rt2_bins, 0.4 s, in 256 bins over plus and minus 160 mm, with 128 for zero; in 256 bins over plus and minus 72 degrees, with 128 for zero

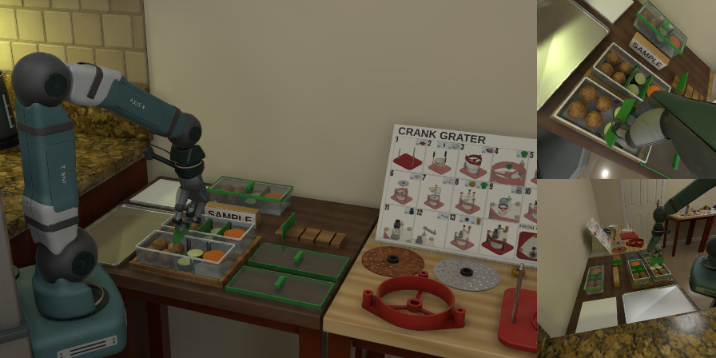R 338 113 107, -43 -27 -86, 75 42 -51, 0, tips 36 52 115, 20 44 119, 5 40 64. Base. Camera -136 -1217 797, 43 82 -38, 89 -46 -1

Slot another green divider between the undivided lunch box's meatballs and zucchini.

0 123 128 126 128 128 128 255 128 128 128 128 128 128 128 128 128 128 128 128
